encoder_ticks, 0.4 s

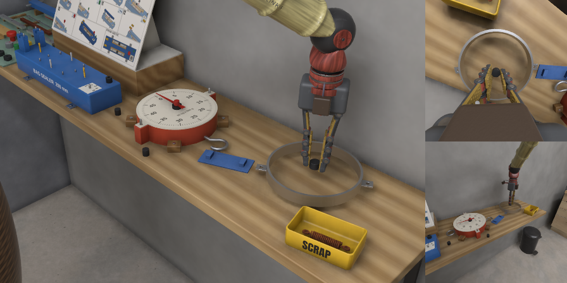R joints 37 55 19 49 0 57 122, 654 -475 68, -1 1 -100, -35 94 1, 20. Torso joints 313. Camera -236 -845 723, 68 48 -55, 58 -82 0
2473,2675,2264,2607,2048,2696,3440,20,313

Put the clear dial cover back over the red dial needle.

2430,2564,2287,2693,2047,2699,3359,0,313
